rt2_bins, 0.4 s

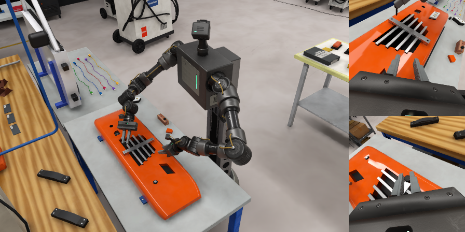R 602 53 151, 47 65 -59, 81 -59 0, 16. L 430 197 126, 43 -68 -59, -85 -53 -1, 36. Base. Camera 851 1315 1344, -32 -71 -63, -89 45 -4

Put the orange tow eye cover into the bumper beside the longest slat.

0 139 137 122 128 129 125 255 99 82 113 127 128 70 172 128 128 128
